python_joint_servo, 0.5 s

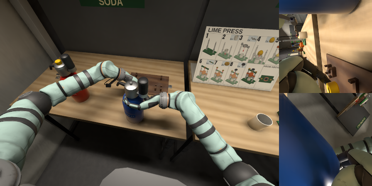R joints 37 13 -32 98 118 -63 -136, 430 123 173, 49 87 0, -87 49 1, 50, tips 7 10 105, 14 78 105, 3 66 105. L joints 54 50 -49 82 -88 49 60, 602 139 68, 65 -24 -72, 34 94 0, 8, tips 14 -24 104, 15 -53 105, 6 -37 53. Torso joints 221. Base. Head 12 43. Camera 149 19 558, 60 15 -78, 21 -98 -3
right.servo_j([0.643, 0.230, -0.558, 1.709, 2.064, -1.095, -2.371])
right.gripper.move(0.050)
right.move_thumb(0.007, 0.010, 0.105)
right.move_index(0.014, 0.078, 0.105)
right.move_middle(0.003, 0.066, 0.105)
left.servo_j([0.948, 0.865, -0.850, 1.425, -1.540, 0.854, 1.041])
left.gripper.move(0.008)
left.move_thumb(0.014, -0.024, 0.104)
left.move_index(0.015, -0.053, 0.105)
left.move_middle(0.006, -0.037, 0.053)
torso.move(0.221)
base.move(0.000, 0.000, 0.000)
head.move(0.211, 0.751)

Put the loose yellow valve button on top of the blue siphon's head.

right.servo_j([0.642, 0.229, -0.555, 1.695, 2.070, -1.104, -2.386])
right.gripper.move(0.035)
right.move_thumb(0.015, 0.035, 0.102)
right.move_index(0.016, 0.058, 0.106)
right.move_middle(0.004, 0.058, 0.103)
left.servo_j([0.966, 0.859, -0.842, 1.385, -1.521, 0.877, 1.009])
left.gripper.move(0.000)
left.move_thumb(0.015, -0.043, 0.098)
left.move_index(0.016, -0.035, 0.098)
head.move(0.208, 0.752)
